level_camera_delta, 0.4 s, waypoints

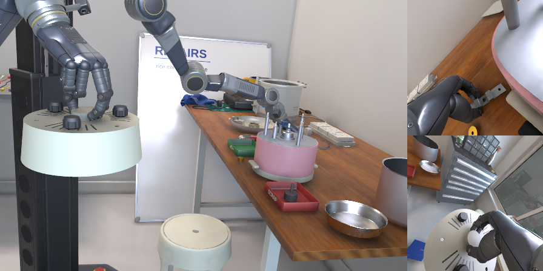R -189 154 632, 0 100 0, 89 0 -45, 32, tips 15 23 124, 24 69 125, 6 71 125, -10 43 56, -22 42 51. L 374 444 1391, 0 100 0, -100 0 6, 19, tips 15 -29 125, 24 -62 126, 7 -63 126, -10 -40 66, -21 -39 59. Base. Camera 460, 2 28 96, 100 -9 0

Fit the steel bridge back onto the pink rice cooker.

R500500500500500500485t503528491i498487496m500487495r500500500l501499501 L500498500500500500483t501486495i499506497m499505496r500500495l500500497 B500500500
